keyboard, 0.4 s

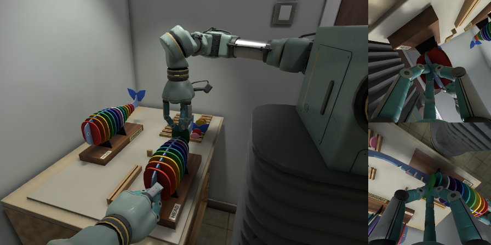R -10 280 553, 3 100 0, -29 1 -96, 0, tips 0 -11 146, 5 4 145, -5 3 145. L -65 357 351, 28 36 89, -95 1 30, 0, tips 0 12 145, 5 -3 145, -5 -2 145. Base. Camera 472, 1 43 90, 100 -1 0

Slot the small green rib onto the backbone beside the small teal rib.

R> f8 z21 L> z25
